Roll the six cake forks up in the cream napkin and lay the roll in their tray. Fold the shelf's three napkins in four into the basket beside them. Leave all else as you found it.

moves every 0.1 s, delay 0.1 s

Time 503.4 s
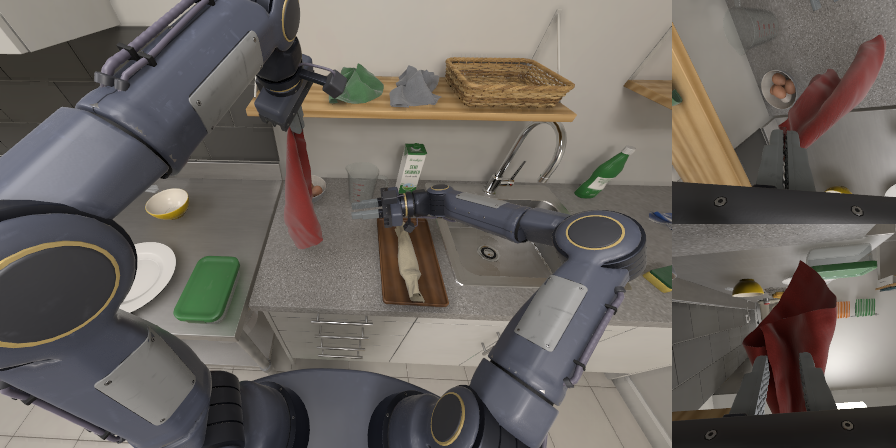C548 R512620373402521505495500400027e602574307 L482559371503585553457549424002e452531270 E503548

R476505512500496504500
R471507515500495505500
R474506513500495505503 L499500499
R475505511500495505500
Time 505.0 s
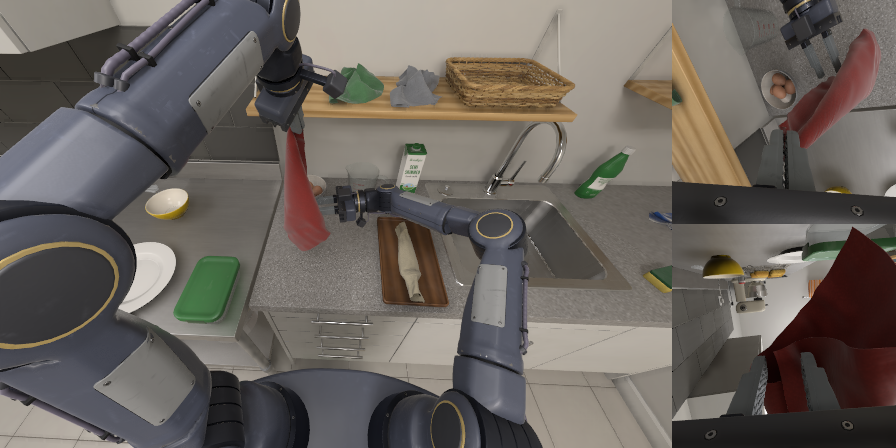C548 R481625381401507491509500400030e582593327 L482559371503585553457549424002e452531270 E503548

hold
R500499499
hold
hold
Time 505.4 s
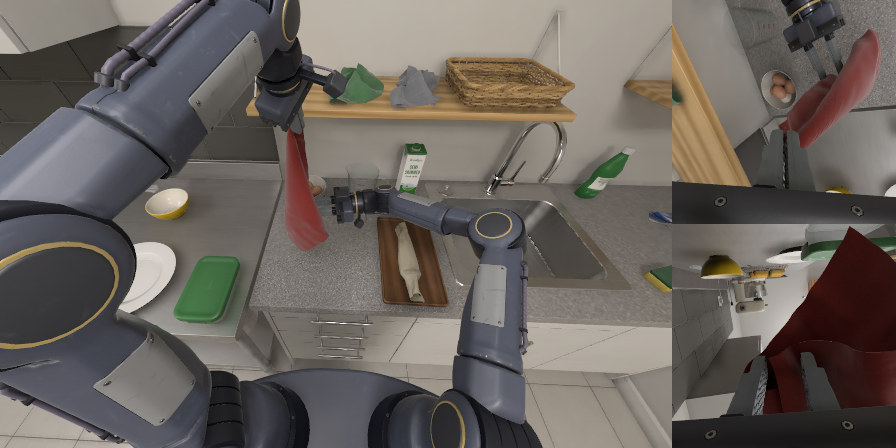C548 R479625381401507491509500400030e581593327 L482559371503585553457549424002e452531270 E503548

hold
hold
hold
hold
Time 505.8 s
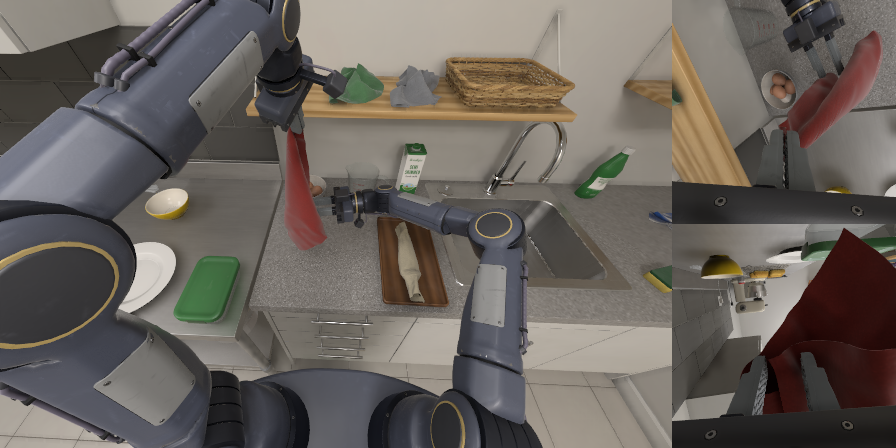C548 R480625381401507491509500400030e581593327 L482559371503585553457549424002e452531270 E503548

hold
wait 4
R500499499500500500496
hold
hold
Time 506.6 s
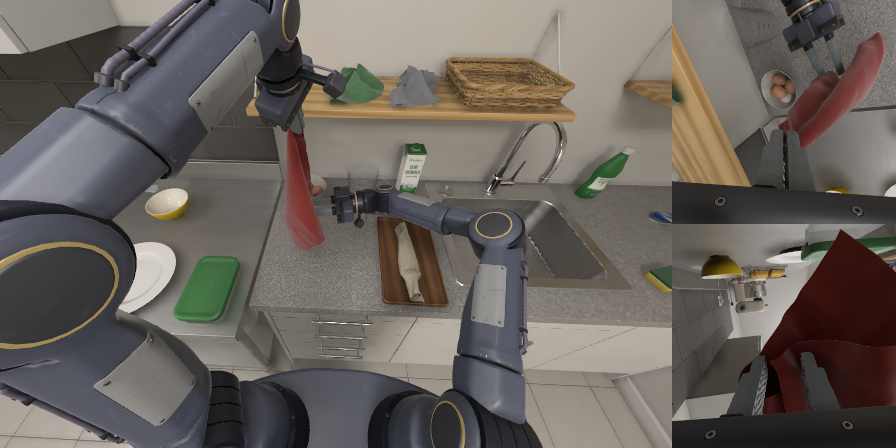C548 R480625381401507491509500400030e581593327 L482559371503585553457549424002e452531270 E503548

hold
R500500498500500500496
R500500498500500500496
R500499499500500500496
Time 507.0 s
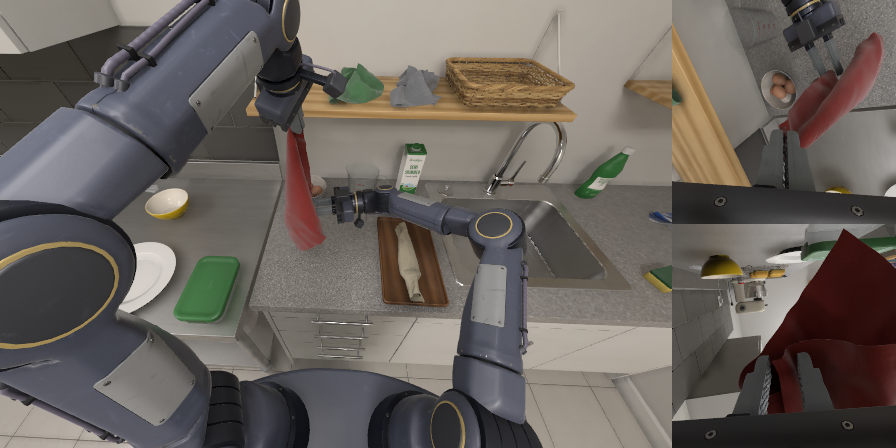C548 R480625381401507491509500400022e581593327 L482559371503585553457549424002e452531270 E503548

R499499499500500500496
R499499499500500500496
R500499499500500500496
R500499499500500500496
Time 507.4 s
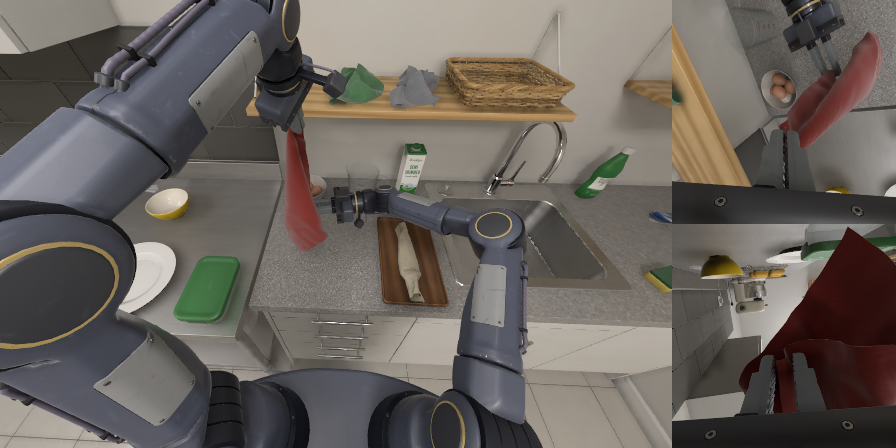C548 R479625381401507491509500400014e581593327 L482559371503585553457549424002e452531270 E503548

R500499499500500500496
R500499499500500500497
hold
R500500498501500500497
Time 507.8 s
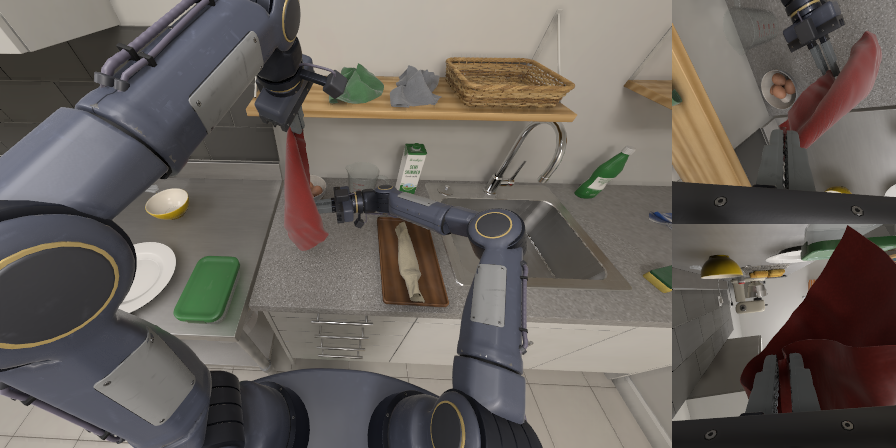C548 R480625381401507491509500400010e581593327 L482559371503585553457549424002e452531270 E503548

hold
R500499499
hold
hold
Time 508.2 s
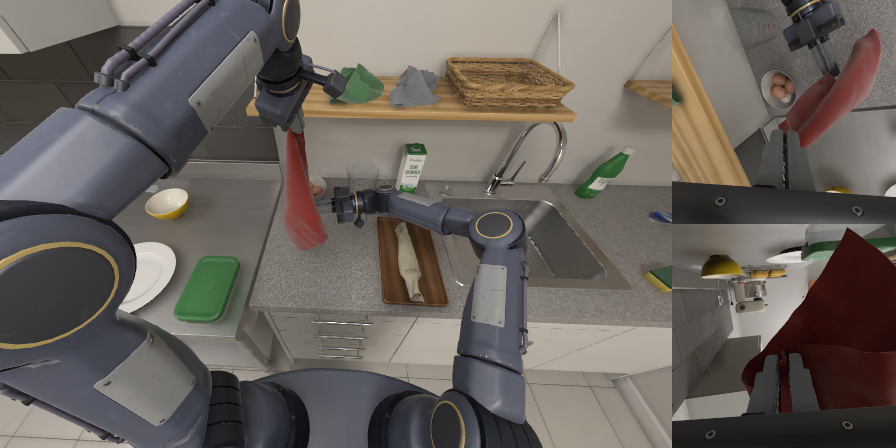C548 R480625381401507491509500400009e581593327 L482559371503585553457549424002e452531270 E503548

hold
hold
hold
hold
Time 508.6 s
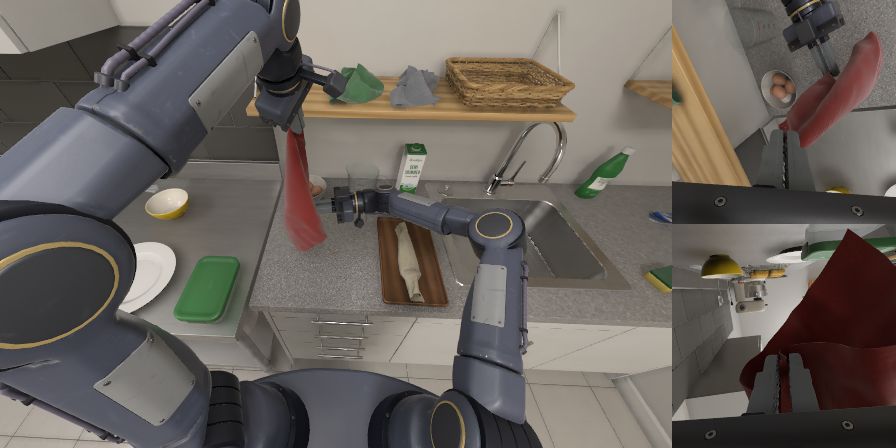C548 R480625381401507491509500400009e581593327 L482559371503585553457549424002e452531270 E503548

hold
hold
hold
hold
hold
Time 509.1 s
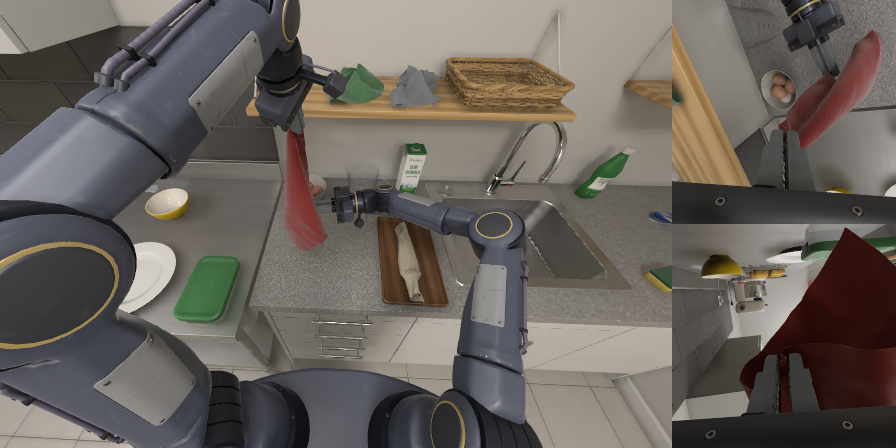C548 R480625381401507491509500400009e581593327 L482559371503585553457549424002e452531270 E503548

hold
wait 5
R512497495501502494500 L496499499500498499500
R525495492503505489500 L492499499499497498500
R532491491505507487500e519459476 L490499498499497498500
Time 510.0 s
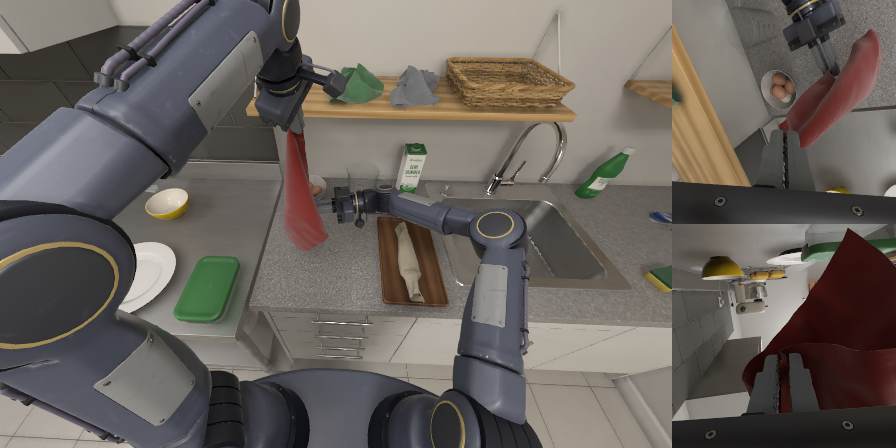C548 R481625380401510492508500400009e583591326 L482559371502585553458549423002e452531270 E503548

R530490491505507487500e513459475 L490499499499497498500
R529488493504507486500 L489500499499496498500
R527488494504506487500 L490500499498496498500
R529485494504505485500 L489500499498496498500
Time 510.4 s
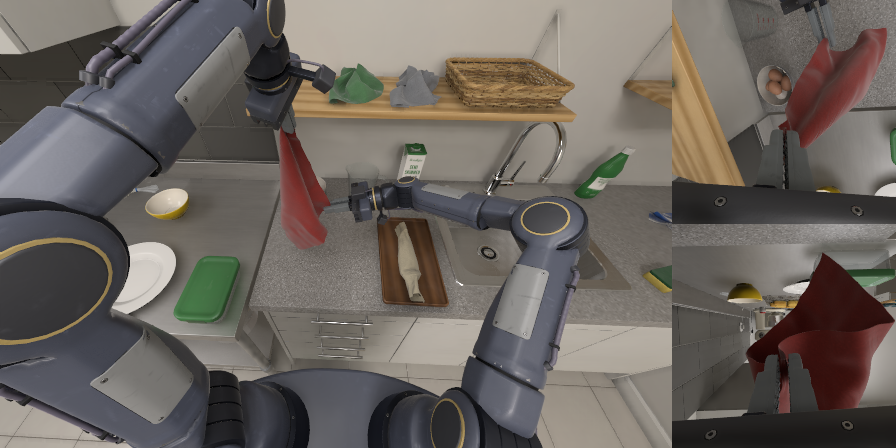C548 R494621377404529503498506400008e590574315 L477559372503586551464549421002e450531270 E503548

R528484493504503484500 L490501499499496498500
R527481493504502483500 L490502499499496498500
R527479494504502483500 L489503499498496497500
R526478495504502483500 L489504499498495497500
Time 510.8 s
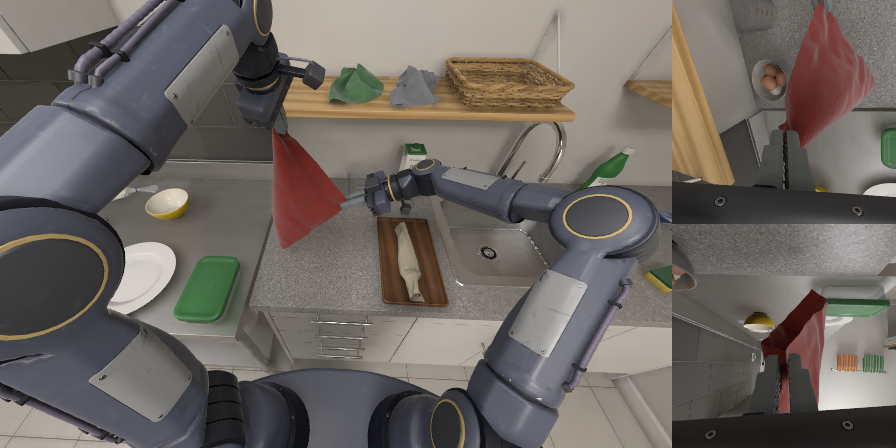C548 R507615375414550511495513401008e589558302 L473559372502587549470548417002e449531271 E503548

R523478495504502483500 L490505499499495498500
R520477495504502484500 L491507499499496498500
R519477495504503484500 L491509499499496498500
R518476495504504483500 L490513499498495498500
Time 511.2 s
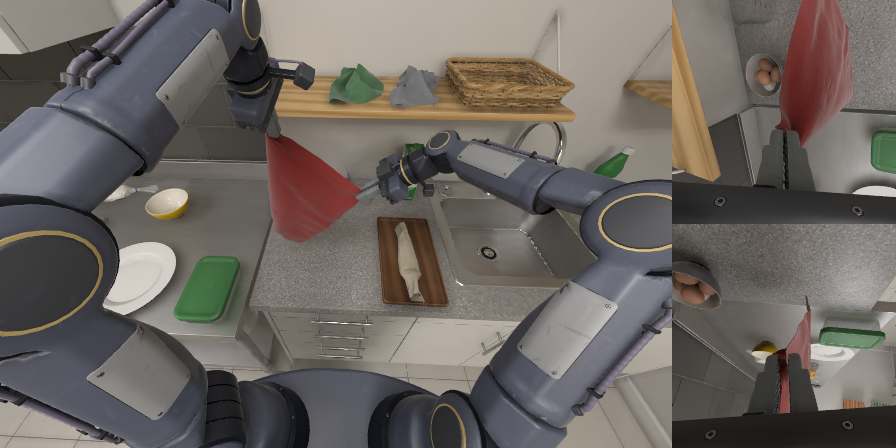C548 R517605373429568518495520402008e585547291 L469562372502588548477547415002e448531271 E503548

R517477494504504483500 L491515499498495498500
R513479494504504484500 L492517499498496497500
R510481495504504484497 L494518499499496498500
R506482496503504485500 L494519499499496498500
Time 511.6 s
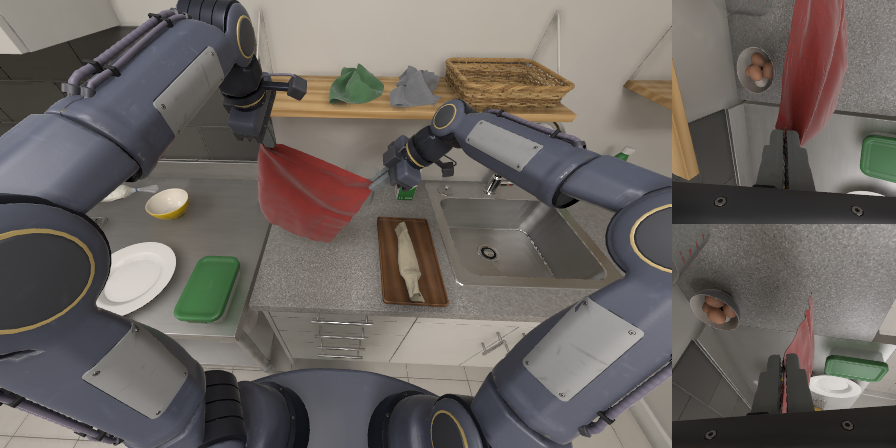C548 R524596372448582526495527404004e580541283 L465568372502589545484545412002e446531271 E503548

R504484496503505486500 L495520499499496498500
R502486496504505487500 L496521499499496498500
R502488496504504487500 L497522499499496498500
R502491497503503490500 L498519498499497499500
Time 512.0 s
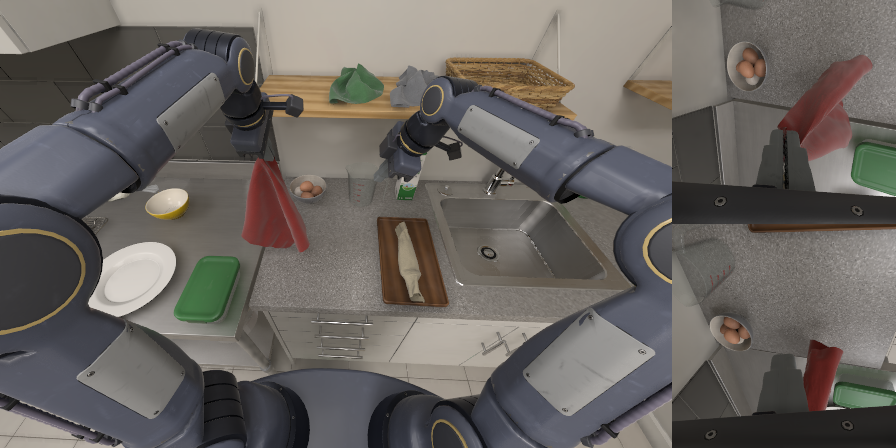C548 R526589370468589533495533406000e576537279 L463577372502590544491544411002e445531270 E503548

R501496498501502495500 L499509498
L500502499
L500499499
hold
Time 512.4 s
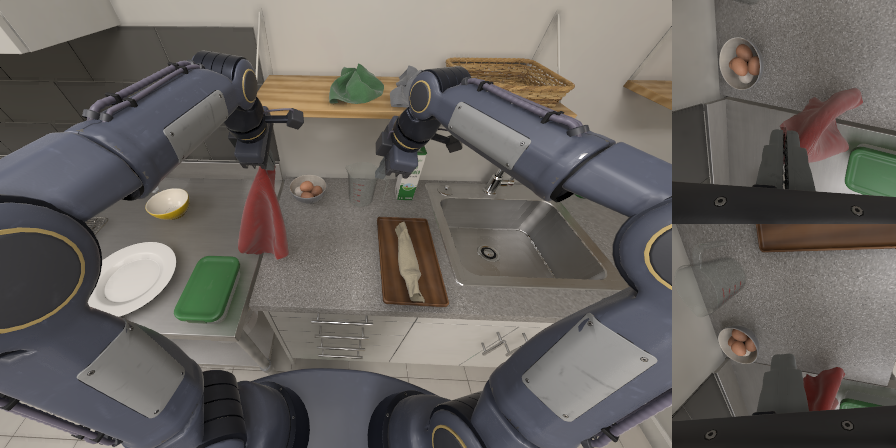C548 R527587370478591536495536407000e574537278 L463582372502590543494543410002e445531270 E503548

hold
hold
hold
hold
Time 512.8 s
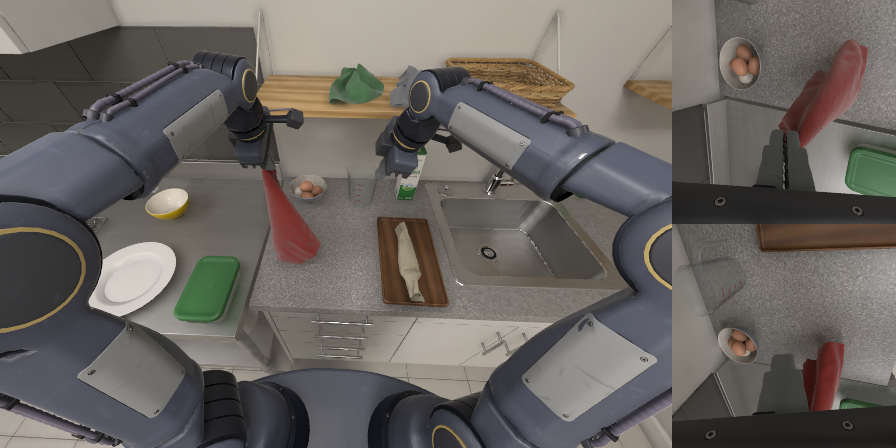C548 R527587370477591536495536407000e574537278 L463582372502590543494543410002e445531270 E503548

hold
hold
hold
hold
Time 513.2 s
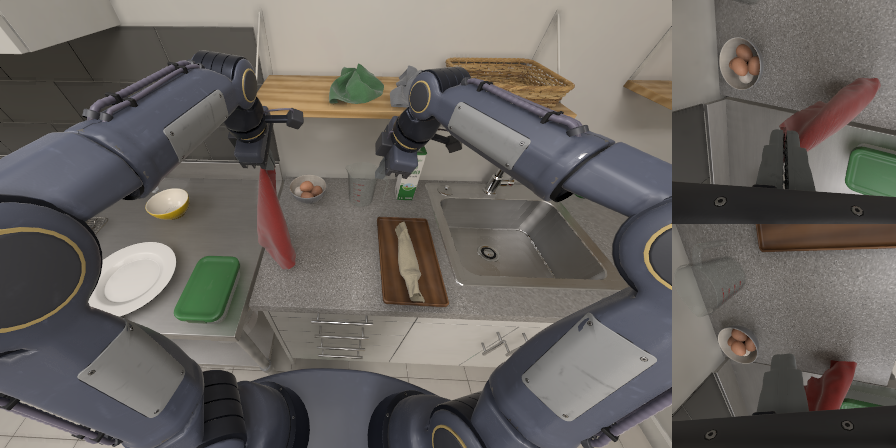C548 R527587370477591536495536407000e574537278 L463582372502590543494543410002e445531270 E503548

hold
hold
hold
hold
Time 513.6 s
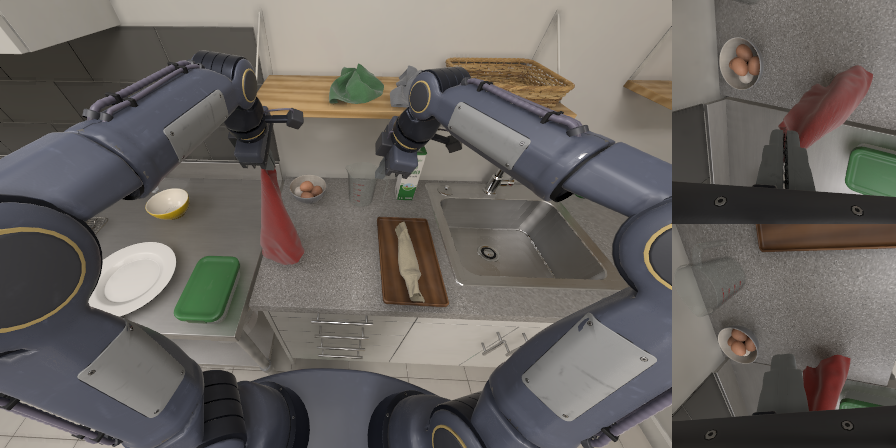C548 R527587370477591536495536407000e574537278 L463582372502590543494543410002e445531270 E503548

hold
hold
hold
hold
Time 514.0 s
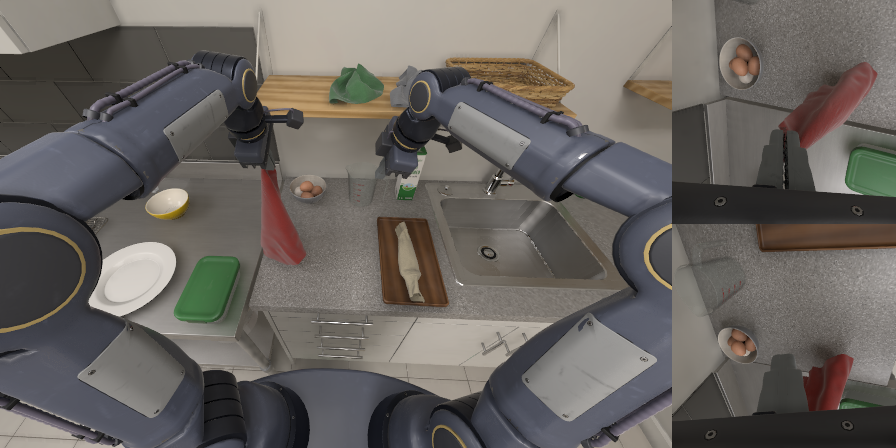C548 R527587370477591536495536407000e574537278 L463582372502590543494543410002e445531270 E503548

hold
hold
hold
hold
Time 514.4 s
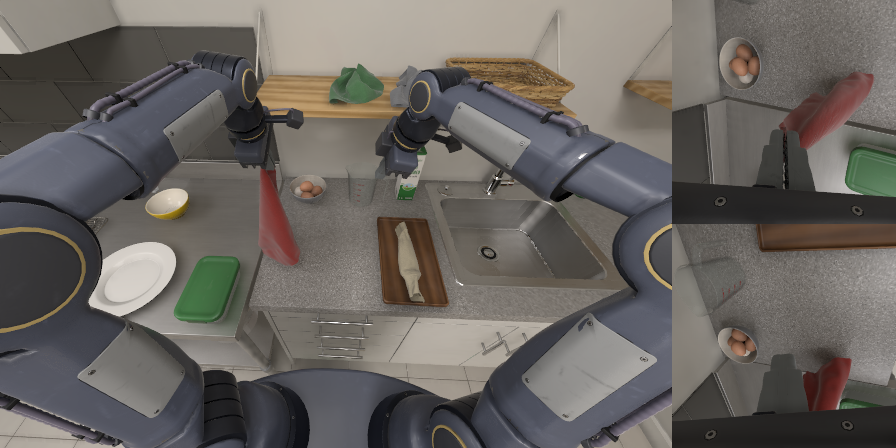C548 R527587370477591536495536407000e574537278 L463582372502590543494543410002e445531270 E503548

hold
hold
hold
hold
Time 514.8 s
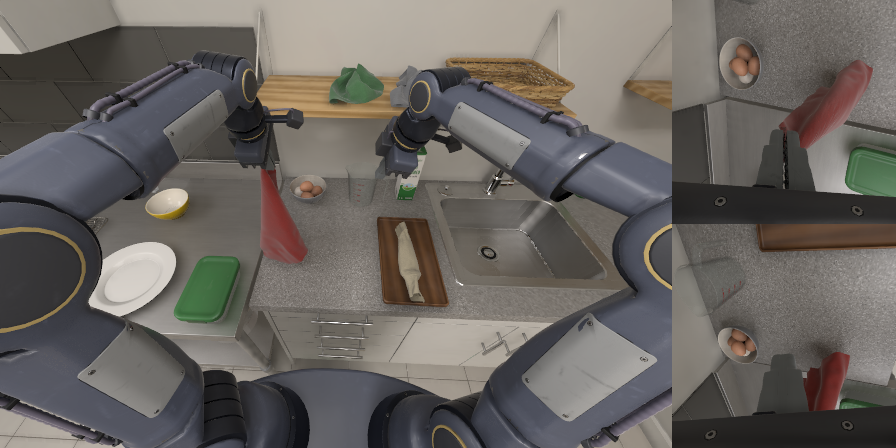C548 R527587370477591536495536407000e574537278 L463582372502590543494543410002e445531270 E503548

hold
hold
hold
hold
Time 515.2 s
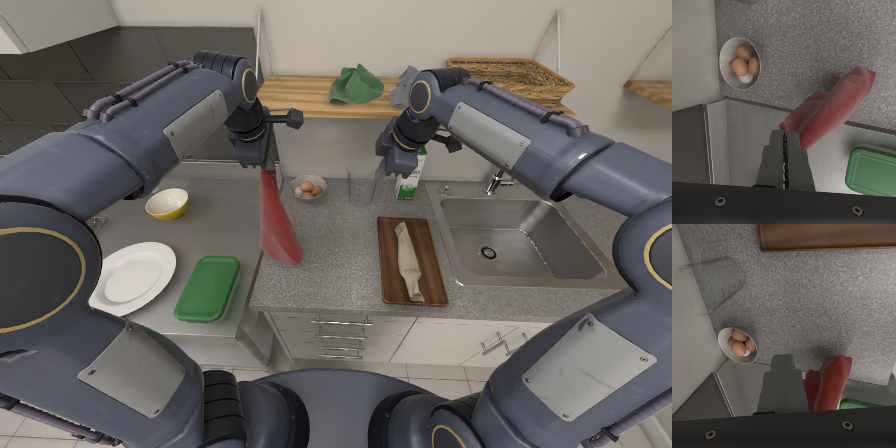C548 R527587370477591536495536407000e574537278 L463582372502590543494543410002e445531270 E503548

hold
hold
hold
hold
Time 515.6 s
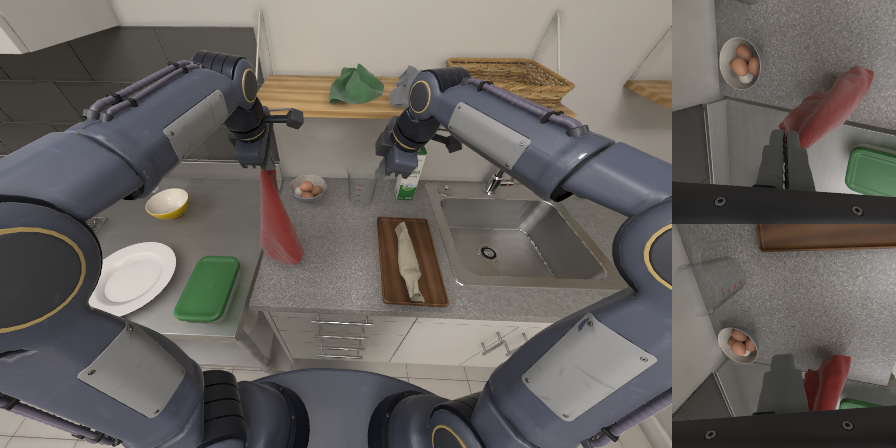C548 R527587370477591536495536407000e574537278 L463582372502590543494543410002e445531270 E503548

hold
hold
hold
hold
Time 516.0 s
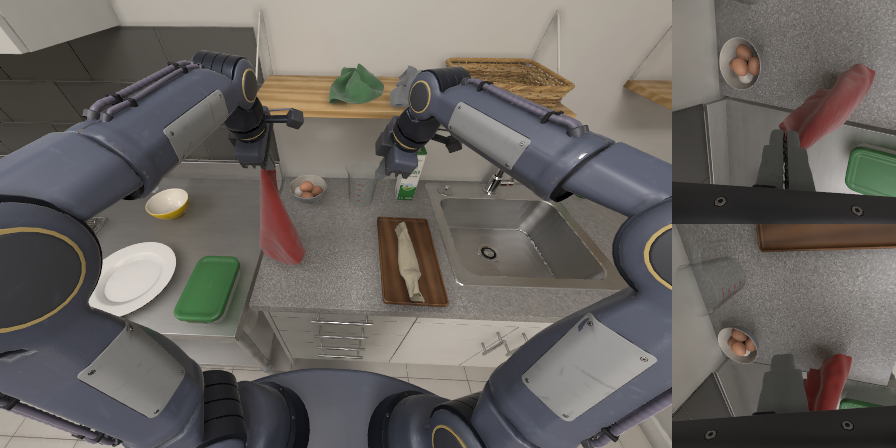C548 R527587370477591536495536407000e574537278 L463582372502590543494543410002e445531270 E503548

hold
hold
hold
hold
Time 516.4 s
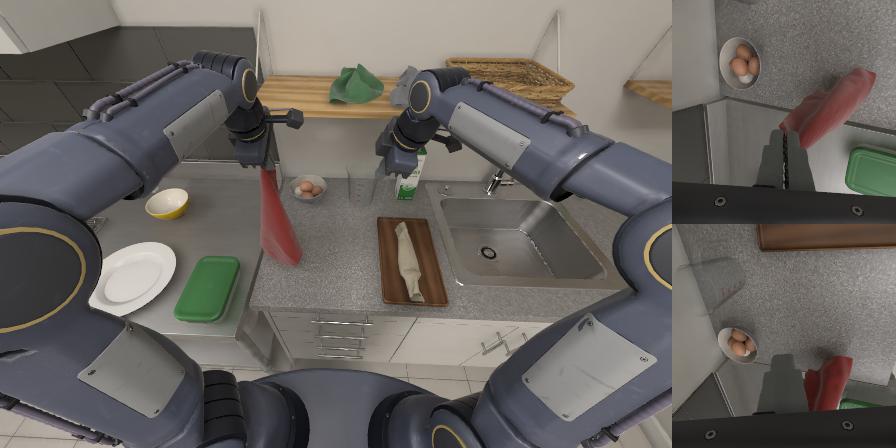C548 R527587370477591536495536407000e574537278 L463582372502590543494543410002e445531270 E503548

hold
hold
hold
hold
hold
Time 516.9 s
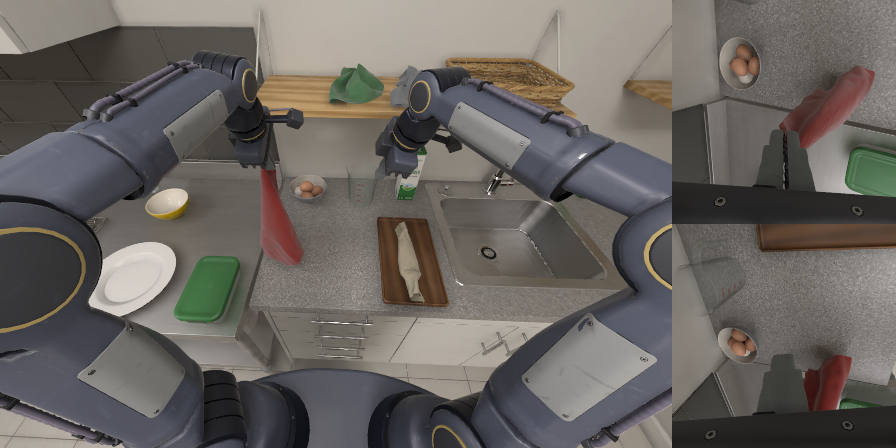C548 R527587370477591536495536407000e574537278 L463582372502590543494543410002e445531270 E503548

hold
hold
R500500499500500501508 L501498498
R499508502498498506500 L504488498501503501500
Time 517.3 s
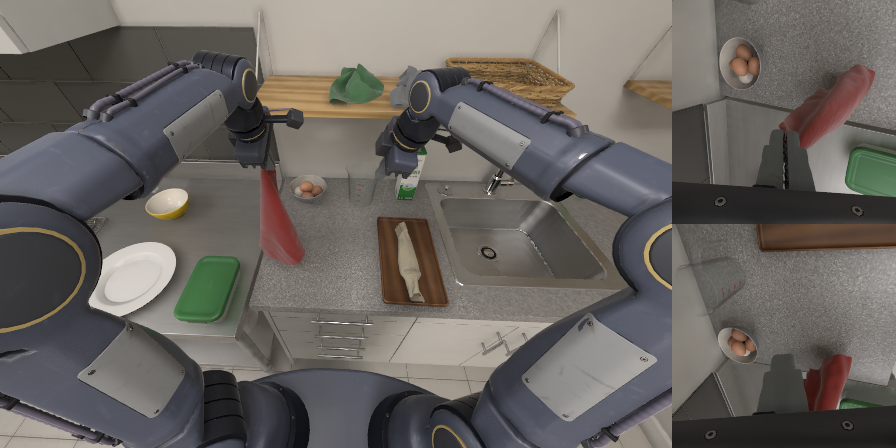C548 R527587370477591536495536407000e574537278 L463582372502590543494543410002e445531270 E503548

R497515505496497512513 L507477497502506503500
R496520506495496516500 L508472497503507504500
R495519506495496516507 L508473497503507504500
R495518505495496516500 L508476497503507503500
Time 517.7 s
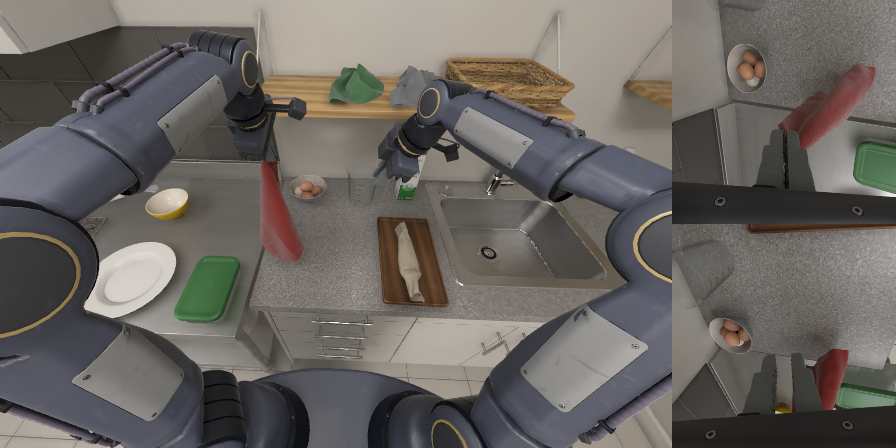C548 R526593372463588530494530405013e576539281 L465575372502589545486545412002e445531269 E503548

R494517505495496516506 L508478497503507503500
R493516503495496516500 L508482497503507504500
R492516502495496516507 L508485497503507504500
R493516501495496516500 L508489497502507504500
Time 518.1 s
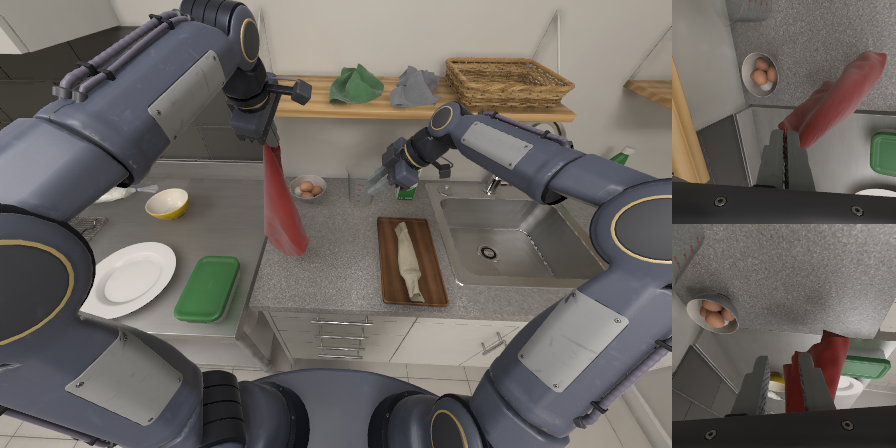C548 R523601374442579521494521403026e581544288 L468566371502587549475548416002e445531269 E503548

R492516500495496516500 L508491497502508504500
R491515499496497516500 L509493497501508505500
R489516499497498515500 L509493496501508505500
R488517499497499515500 L509494496501508505500
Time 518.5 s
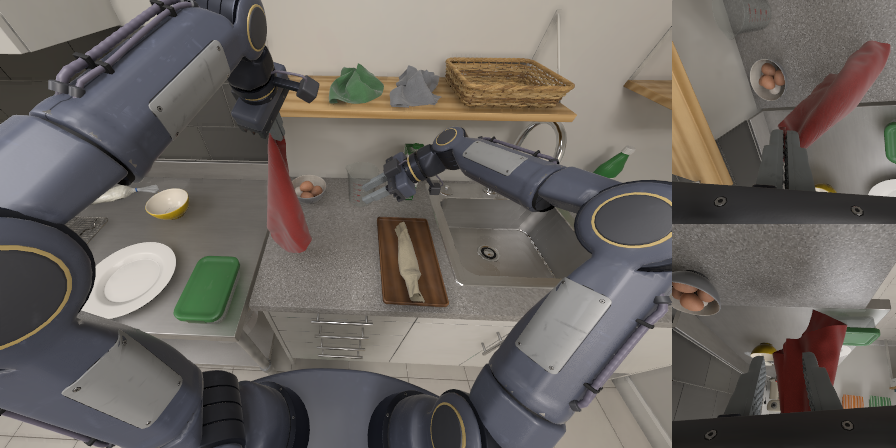C548 R520608375424564512495513401033e587551295 L472562370502586551462548421002e446531268 E503548

R486517500497499515500 L508494497501508505500
R485517500497499515500 L507495497501508505500
R485516500497499515500 L505496498502508504500
R485514499497499516500 L504497498502509504500
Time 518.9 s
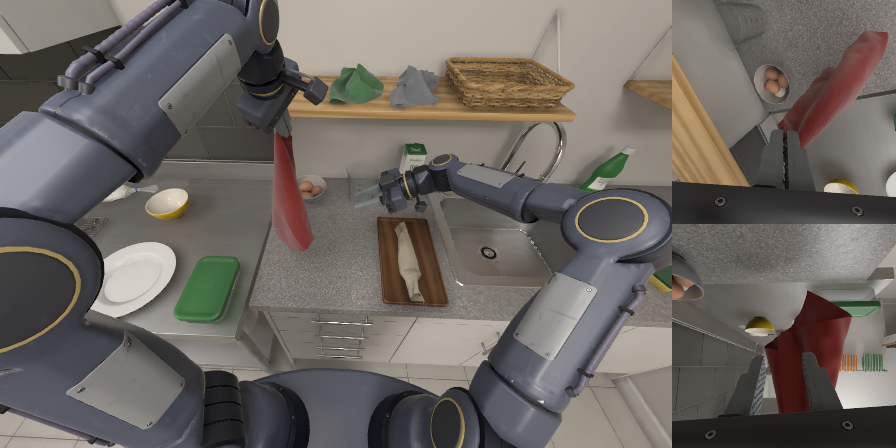C548 R514615375412546508494507400033e592560302 L476560369502586551450545426002e447531269 E503548

R487511499497499516500 L503498498501508504500
R491507499497499515500 L501499498500505503500
R494503499498499514500
R496500499499499509500
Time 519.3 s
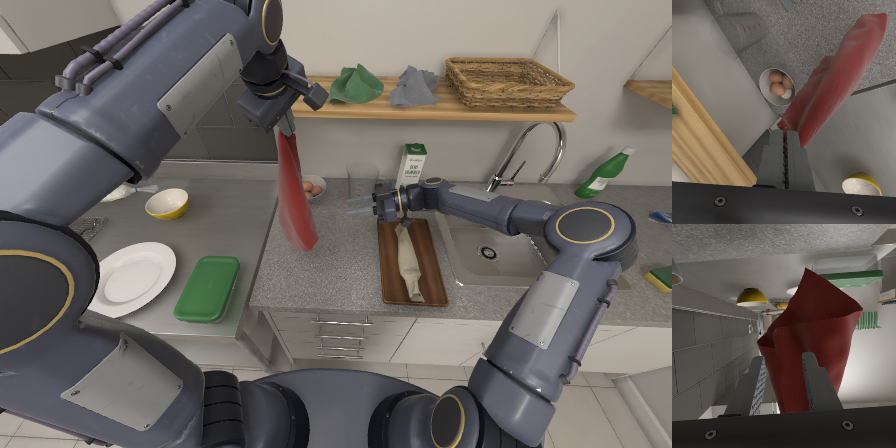C548 R509620375403525505495501400033e598573309 L477559369503585553440543433002e446531268 E503548

hold
hold
hold
hold
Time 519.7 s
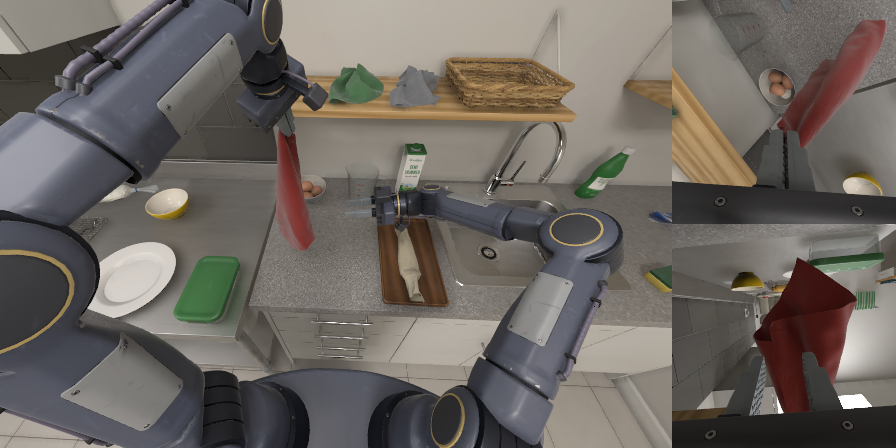C548 R508620375402517504496500400033e599577310 L477559369503585552440543433002e447531268 E503548

hold
R500499499
hold
hold
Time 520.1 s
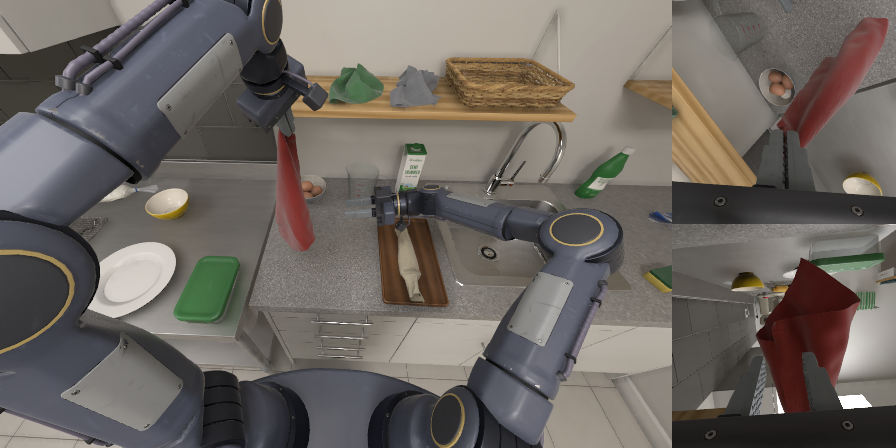C548 R508620375402517504496500400033e599577310 L477559369503585552440543433002e446531268 E503548

hold
hold
hold
hold
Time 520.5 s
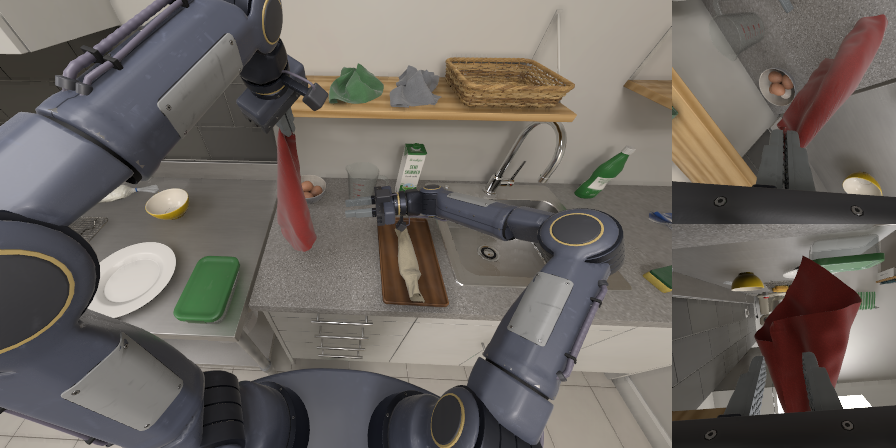C548 R508620375402517504496500400033e599577310 L477559369503585552440543433002e446531268 E503548

hold
hold
hold
hold
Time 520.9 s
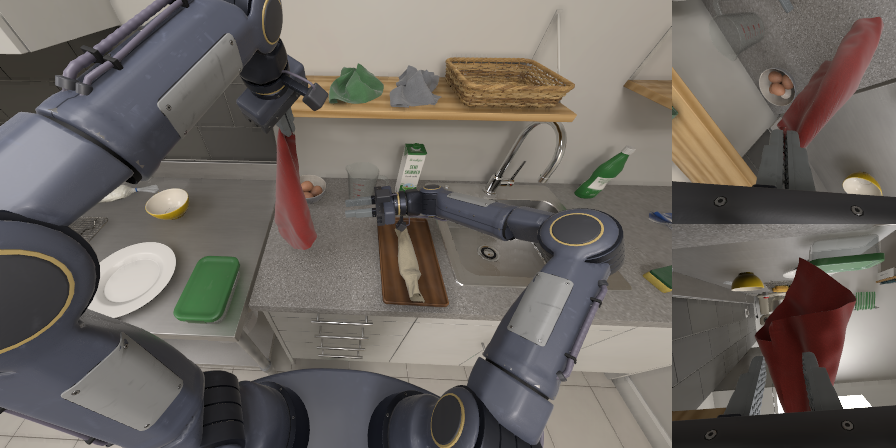C548 R508620375402517504496500400033e599577310 L477559369503585552440543433002e447531268 E503548

hold
hold
hold
hold
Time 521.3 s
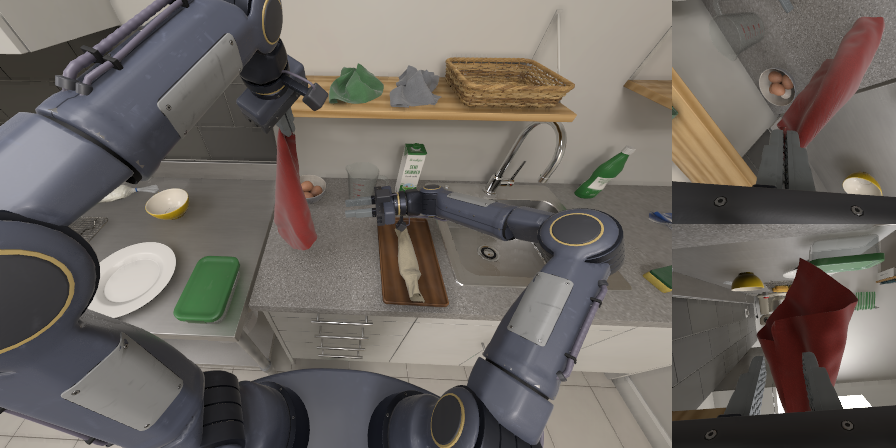C548 R508620375402517504496500400033e599577310 L477559369503585552440543433002e447531268 E503548

hold
hold
hold
hold
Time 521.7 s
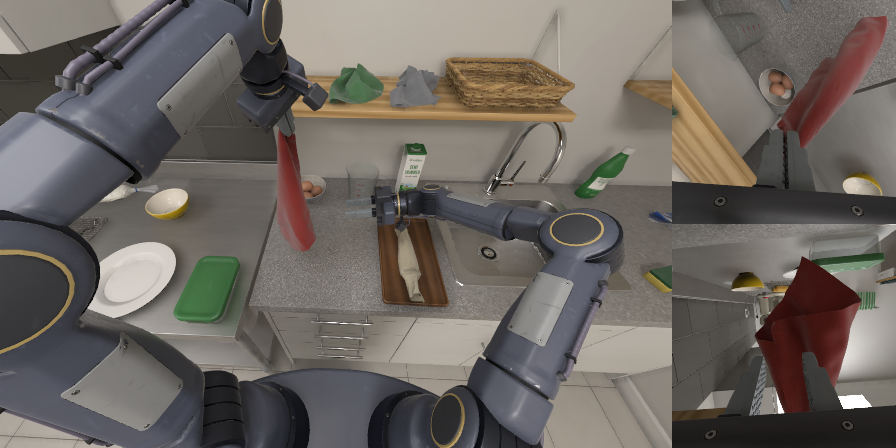C548 R508620375402517504496500400033e599577310 L477559369503585552440543433002e447531268 E503548

hold
L500499501501505504500
L500499503501511507500
L500499504501514508500
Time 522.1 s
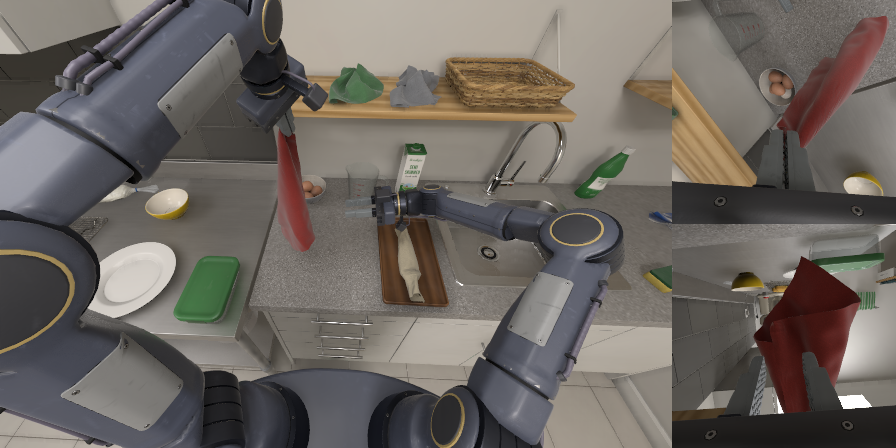C548 R508620375402517504496500400033e599577310 L477559369502585553437542435002e447531269 E503548

L499499504500513508500
L499499504500513508500
L500500504501513509500
L500500503501514508500
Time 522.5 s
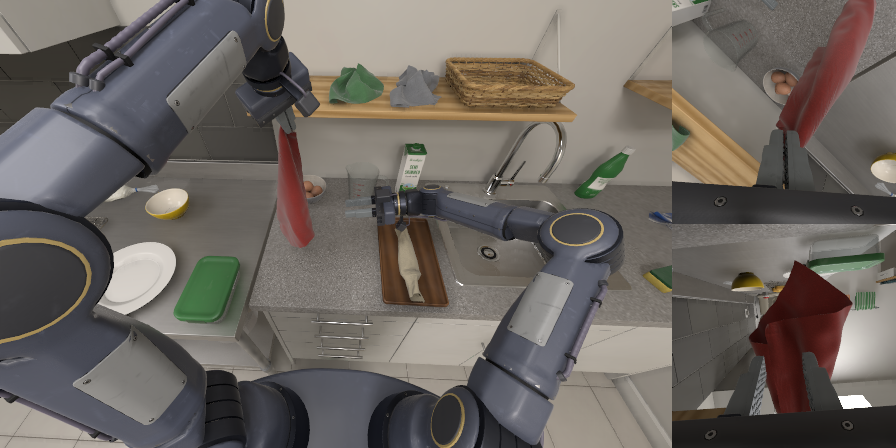C548 R508620375402517504496500400033e599577310 L477559372502585553421534449002e448531271 E503548

L500499502501514508500
L499499502500513508500
L500499502500513509500
L500499502501513508500
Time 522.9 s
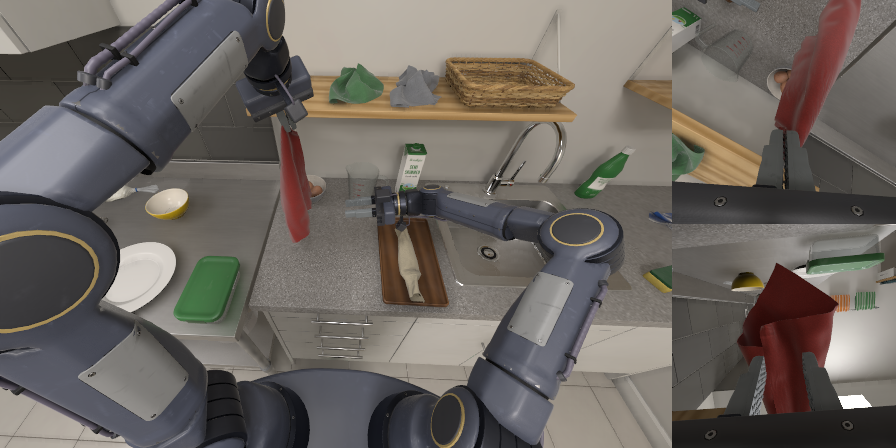C548 R508620375402517504496500400033e599577310 L477559373503585553409524466002e448531272 E503548

L499499501501513508500
L499499501501513508500
L499499501500513509500
L499500501500513509500
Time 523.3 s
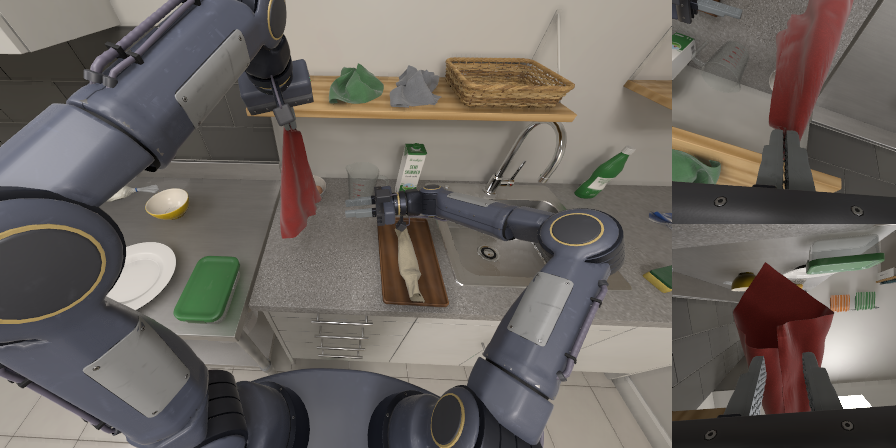C548 R508620375402517504496500400033e599577310 L478559375503585553402512485002e448531274 E503548

L500500500500514508500
L500499499501514508500
L499499499501512507500
L499499498500508505500
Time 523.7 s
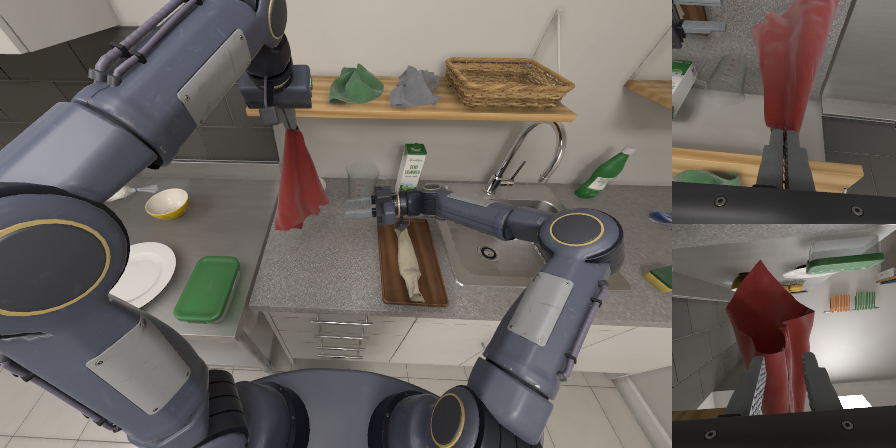C548 R508620375402517504496500400033e599577310 L477559375502585553400500505002e447532275 E503548

L499499498500503502500
L500499499
L500500499
hold
